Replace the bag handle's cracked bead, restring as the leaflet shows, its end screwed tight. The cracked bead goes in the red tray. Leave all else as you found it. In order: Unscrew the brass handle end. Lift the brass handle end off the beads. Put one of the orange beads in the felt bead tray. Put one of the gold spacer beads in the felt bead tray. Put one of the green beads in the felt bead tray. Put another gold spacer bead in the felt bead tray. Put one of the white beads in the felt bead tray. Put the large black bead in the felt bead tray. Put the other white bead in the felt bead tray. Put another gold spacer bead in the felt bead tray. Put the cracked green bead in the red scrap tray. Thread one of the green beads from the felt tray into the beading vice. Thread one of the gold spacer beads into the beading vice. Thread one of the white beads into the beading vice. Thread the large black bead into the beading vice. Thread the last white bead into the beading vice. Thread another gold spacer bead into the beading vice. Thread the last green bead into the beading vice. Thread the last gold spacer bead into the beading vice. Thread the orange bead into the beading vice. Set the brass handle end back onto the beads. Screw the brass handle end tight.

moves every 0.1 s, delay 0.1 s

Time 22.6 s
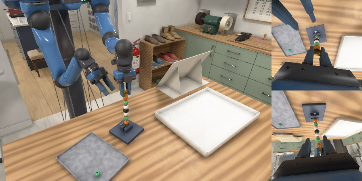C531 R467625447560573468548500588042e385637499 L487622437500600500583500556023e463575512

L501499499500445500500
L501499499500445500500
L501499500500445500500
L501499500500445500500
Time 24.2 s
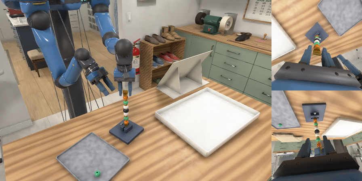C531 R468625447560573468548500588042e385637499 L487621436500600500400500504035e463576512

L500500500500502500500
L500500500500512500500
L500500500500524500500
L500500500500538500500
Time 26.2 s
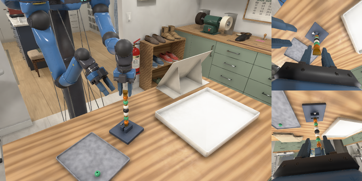C531 R467625447560573468548500588042e385637499 L487622436500600500596500471035e463576512

L500500500500554500500
L500500501500554500500
L500499500500555500500
L500500500500555500500
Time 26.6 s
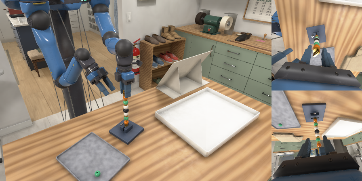C531 R468625447560573468548500588042e385637499 L487622437500600500542500409035e463575512

L500500500500555500500
L500500501500555500500
L500499500499553500500
L499500500499543500500
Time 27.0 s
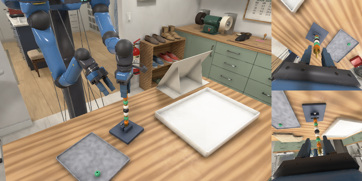C531 R467625447560573468548500588042e385637499 L487622436500600500461500408035e463575511

L500500500500532500477
L500500500500519500500
L500499500500507500500
L500500501500502500500
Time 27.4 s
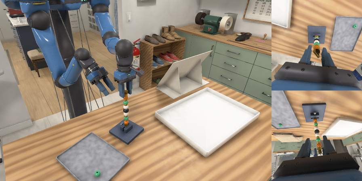C531 R467625447560573468548500588042e385637499 L487622436500600500427500432030e463575512

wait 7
L500500501
hold
hold
L500500501500488500500
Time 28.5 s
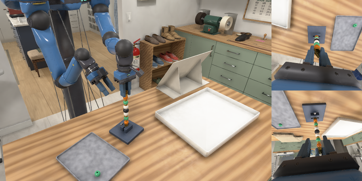C531 R467625447560573468548500588042e385637499 L487622436500600500426500432021e463575512

L500500501500474500500
L500500501500460500500
L500500501500450500500
L499500501500446500500
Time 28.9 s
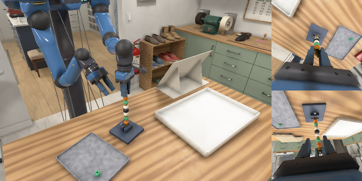C531 R467625447560573468548500588042e385637499 L487622436500600500465500406021e463576512

L499500501500446500500
L499500501500446500500
L499500500500445500500
L500500500500445500500
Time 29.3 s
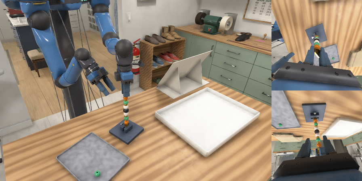C531 R468625447560573468548500588042e385637499 L487622437500600500546500411021e463576512

L500500500500445500500
L500500500500445500500
L500500500500445500500
L500500500500445500500
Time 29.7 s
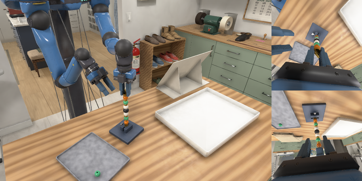C531 R467625447560573468548500588042e385637499 L487622437500600500597500475021e463576512

L500500500500445500500
L500500500500445500500
L500500500500445500500
L501499500500444500500
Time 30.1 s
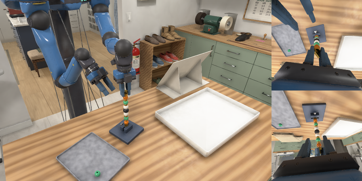C531 R467625447560573468548500588042e385637499 L487622437500600500583500556021e463576512

L501499500500445500500
L501499500499445500500
L501499500499445500500
L501499500500445500500
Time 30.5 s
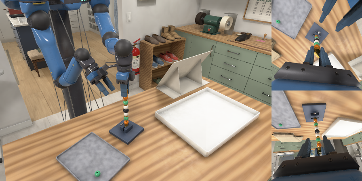C531 R467625447560573468548500588042e385637499 L487622437500600500513500599021e463576512

L501499500500445500500
L501499500500445500500
L501499501500445500500
L501499501500445500500
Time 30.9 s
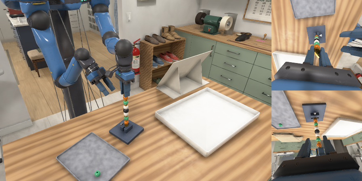C531 R467625447560573468548500588042e385637499 L487622436500600500434500575021e463575511

L501499501500447500500
L501499501500456500500
L501499501500468500514
L500499501500483500500
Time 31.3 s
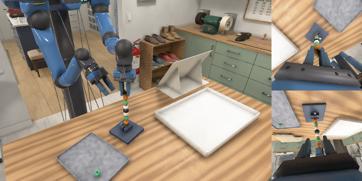C531 R467625447560573468548500588042e385637499 L487622436500600500401500513021e463575512

hold
hold
L500500501500502500500
L500500500500512500500
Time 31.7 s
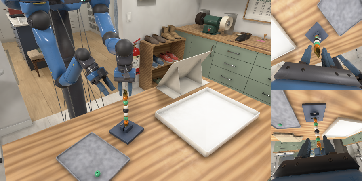C531 R468625447560573468548500588042e385637499 L487621437500600500400500504035e463575512

L500500500500524500500
L500499500500538500500
L500499500500550500500
L500499500500554500500
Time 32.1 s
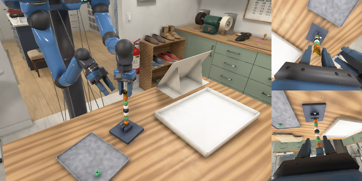C531 R467625447560573468548500588042e385637499 L487622437500600500412500547035e463575512

L499499501500555500500
L499498501500555500500
L500498500500554500500
L500498500500554500500
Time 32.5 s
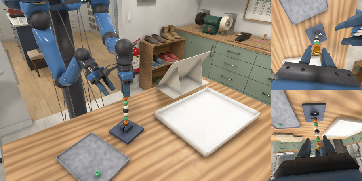C531 R467625447560573468548500588042e385637499 L487621437500600500477500597035e463575512

L500498500500555500500
L500499500500555500500
L500498500500555500500
L500498501500554500500
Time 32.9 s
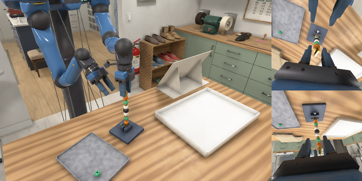C531 R467625447560573468548500588042e385637499 L487621437500600500557500582035e463575511

L500498500500554500500
L499499500500555500500
L499498500500555500500
L500499501500555500500
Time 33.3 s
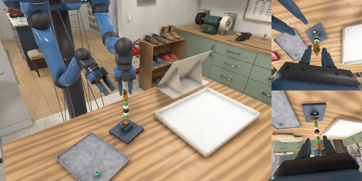C531 R467625447560573468548500588042e385637499 L487620436500600500599500513035e463575511

L500498501500555500500
L500498500500554500500
L500498500500554500500
L500499500500555500500
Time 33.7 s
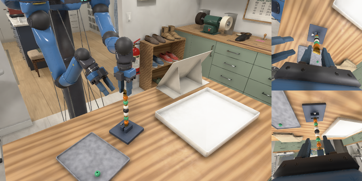C531 R468625447560573468548500588042e385637499 L487619436500600500576500435035e463575511

L500499500500555500500
L499498500500555500500
L499498501500555500500
L500499501500555500500
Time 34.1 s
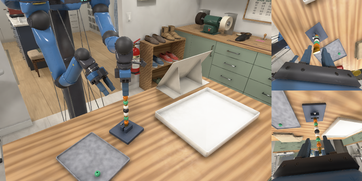C531 R468625447560573468548500588042e385637499 L487619436500600500501500400035e463574511

L500500500500552500500
L500499500499544500500
L500499500499533500465
L500500501500518500500
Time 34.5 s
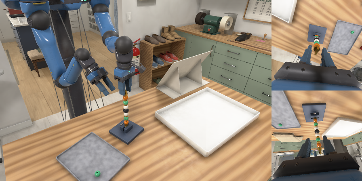C531 R467625447560573468548500588042e385637499 L487618437500600500435500424035e463574511

L500500500500507500500
hold
hold
hold
